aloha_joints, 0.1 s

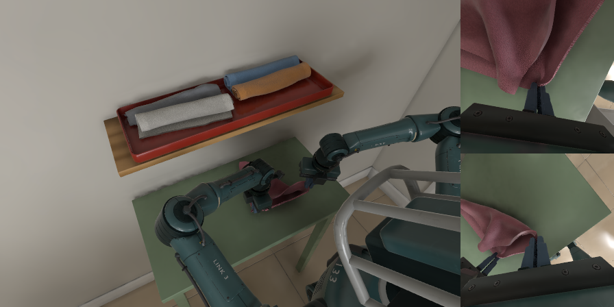R joints 118 42 -111 119 -80 75 105, 408 -143 94, 14 3 -99, -52 -85 -10, 3. L joints 108 16 -115 96 105 -69 -23, 446 35 18, 2 0 -100, -99 11 -2, 4. Torso joints 249. Base. Camera 53 316 836, 60 -29 -75, -44 -90 -1
[1.882, 0.285, -2.013, 1.678, 1.826, -1.199, -0.394, 0.03, 2.063, 0.738, -1.944, 2.083, -1.397, 1.302, 1.831, 0.03, 0.249, 0.000, 0.000, 0.000]

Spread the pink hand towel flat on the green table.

[1.935, 0.324, -1.984, 1.744, 1.830, -1.215, -0.356, 0.03, 2.075, 0.739, -1.937, 2.082, -1.381, 1.310, 1.873, 0.03, 0.249, 0.000, 0.000, 0.000]
